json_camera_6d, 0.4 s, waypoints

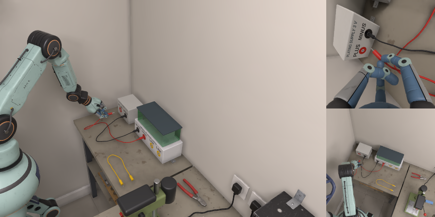R -336 30 1577, 54 46 71, -71 70 9, 14, tips 0 29 102, 9 4 144, -6 3 143. Camera 1047, 6 -81 -58
{"arm": {"position": [-0.336, 0.030, 1.577], "rotation": [0.456, 0.550, -0.699, -0.710, 0.699, 0.087], "gripper": 0.014, "thumb": [0.000, 0.029, 0.102], "index": [0.009, 0.004, 0.144], "middle": [-0.006, 0.003, 0.143]}}

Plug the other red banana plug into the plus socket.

{"arm": {"position": [-0.328, 0.023, 1.638], "rotation": [0.611, 0.488, -0.623, -0.620, 0.785, 0.007], "gripper": 0.000, "thumb": [0.000, 0.028, 0.102], "index": [-0.003, 0.003, 0.138], "middle": [0.006, 0.001, 0.135]}}
